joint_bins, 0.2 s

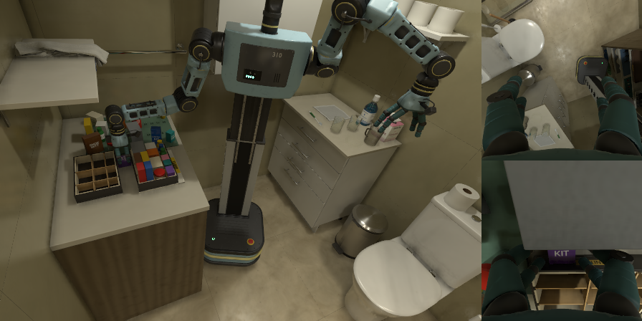R joints -16 11 62 85 19 -87 -89, 148 -583 47, 0 0 -100, 89 45 0, 56, tips 19 -36 131, 19 35 131, -19 35 131, -19 -36 131. L joints 147 -13 119 114 -141 -65 16, 326 465 459, 0 0 -100, 0 -100 0, 112, tips 19 66 131, 19 -66 131, -19 -66 131, -19 66 131. Torso joints 919. Base. Camera 1070 -127 863, -77 8 -64, -1 99 13

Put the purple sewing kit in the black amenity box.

130 130 127 119 128 134 127 132 128 128 128 128 128 128 128 128 128 128 128 128 128 128 128 128 128 128 128 255 128 128 128 128 128 128 128 128 128 128 128 128 128 128 128 128
